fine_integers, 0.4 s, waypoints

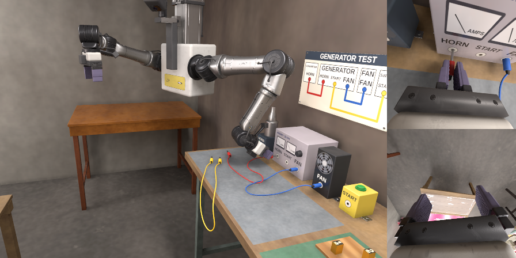R 564 94 379, 0 0 -100, 0 100 0, 94. L -36 586 51, -77 28 -58, 34 94 0, 13. Base. Camera 922 1263 527, -58 -75 -31, -79 61 2
56411,9360,37883,2,-31412,-6,9400,-3630,58560,5107,-3853,-21605,-1970,1316,0,0,0

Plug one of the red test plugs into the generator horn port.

56452,9350,37942,1,-31413,-3,9400,-5931,59400,5324,-3852,-21602,-1963,11,-2,-3,2
